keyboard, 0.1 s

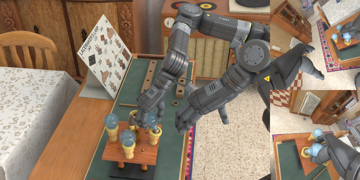R 13 758 789, -2 100 1, -85 -1 -53, 40, tips 15 19 124, 23 73 125, 6 76 126, -10 43 56, -22 42 51. L 140 562 579, 0 100 0, 100 0 4, 96, tips 15 12 123, 21 -106 124, 4 -106 125, -13 -107 122, -28 -104 102. Base. Camera 994, -4 61 79, 100 6 0

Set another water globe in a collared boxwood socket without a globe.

R> x16
